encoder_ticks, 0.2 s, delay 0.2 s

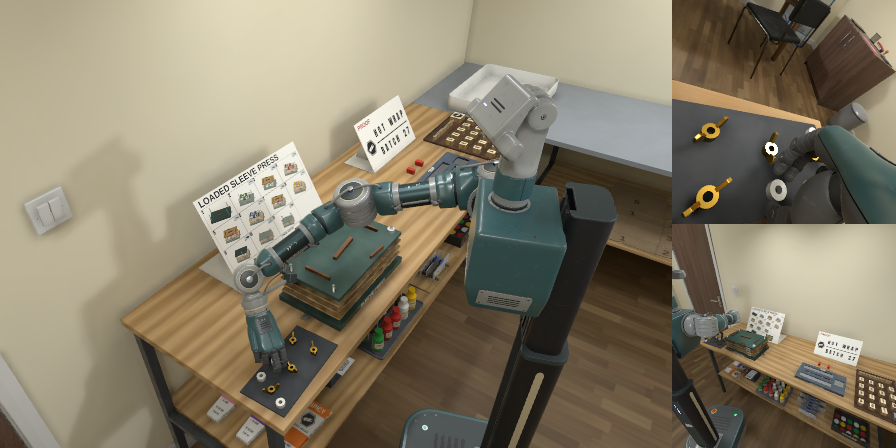R joints 76 -2 -105 45 -50 69 85, 526 153 20, 0 0 -100, -64 77 0, 28, tips 15 25 124, 24 68 125, 6 68 126, -9 40 66, -21 39 60. Torso joints 708. Base. Camera 176 882 1062, 20 -76 -61, -97 -25 0
2918,2020,852,2556,1479,2834,3011,28,15,25,124,24,68,125,6,68,126,-9,40,66,-21,39,60,708,0,0,2048

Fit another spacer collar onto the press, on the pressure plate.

2915,2019,853,2552,1477,2834,3009,19,15,30,124,24,64,125,6,62,125,-9,40,66,-21,39,60,708,0,0,2048
